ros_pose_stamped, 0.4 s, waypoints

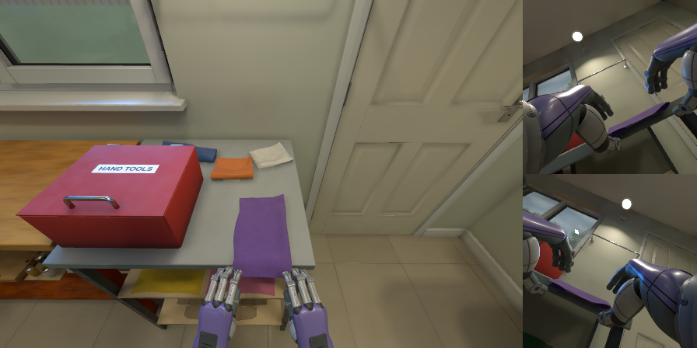R 325 -61 856, 90 24 -37, 38 0 93, 46, tips 15 16 124, 21 78 125, 4 78 125, -12 78 122. L 330 57 853, 90 -22 -37, -38 0 -93, 45, tips 15 -17 124, 21 -77 125, 4 -77 125, -13 -78 121. Base. Head 0 42. Camera 161 0 1345, 74 0 -67, 0 -100 0
right_pose: {position: {x: 0.3246, y: -0.0607, z: 0.8557}, orientation: {x: 0.535, y: 0.631, z: 0.460, w: 0.322}}
right_gripper: {position: 0.0465}
right_thumb: {thumb_x: 0.0151, thumb_y: 0.0163, thumb_z: 0.1245}
right_index: {index_x: 0.0208, index_y: 0.0778, index_z: 0.1253}
right_middle: {middle_x: 0.0038, middle_y: 0.0778, middle_z: 0.1254}
right_ring: {ring_x: -0.0123, ring_y: 0.0779, ring_z: 0.1218}
left_pose: {position: {x: 0.3297, y: 0.0570, z: 0.8528}, orientation: {x: -0.540, y: 0.626, z: -0.457, w: 0.328}}
left_gripper: {position: 0.0454}
left_thumb: {thumb_x: 0.0150, thumb_y: -0.0166, thumb_z: 0.1244}
left_index: {index_x: 0.0211, index_y: -0.0769, index_z: 0.1252}
left_middle: {middle_x: 0.0038, middle_y: -0.0771, middle_z: 0.1254}
left_ring: {ring_x: -0.0127, ring_y: -0.0776, ring_z: 0.1215}
base: {forward: 0.0000, left: 0.0000, turn_left: 0.000}
head: {pan: -0.001, tilt: 0.731}

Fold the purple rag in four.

right_pose: {position: {x: 0.3580, y: -0.0610, z: 0.8524}, orientation: {x: 0.536, y: 0.629, z: 0.461, w: 0.324}}
right_gripper: {position: 0.0463}
right_thumb: {thumb_x: 0.0151, thumb_y: 0.0165, thumb_z: 0.1245}
right_index: {index_x: 0.0208, index_y: 0.0776, index_z: 0.1253}
right_middle: {middle_x: 0.0037, middle_y: 0.0785, middle_z: 0.1253}
right_ring: {ring_x: -0.0123, ring_y: 0.0777, ring_z: 0.1218}
left_pose: {position: {x: 0.3629, y: 0.0556, z: 0.8524}, orientation: {x: -0.539, y: 0.627, z: -0.459, w: 0.327}}
left_gripper: {position: 0.0458}
left_thumb: {thumb_x: 0.0146, thumb_y: -0.0170, thumb_z: 0.1244}
left_index: {index_x: 0.0210, index_y: -0.0771, index_z: 0.1252}
left_middle: {middle_x: 0.0038, middle_y: -0.0772, middle_z: 0.1253}
left_ring: {ring_x: -0.0127, ring_y: -0.0775, ring_z: 0.1215}
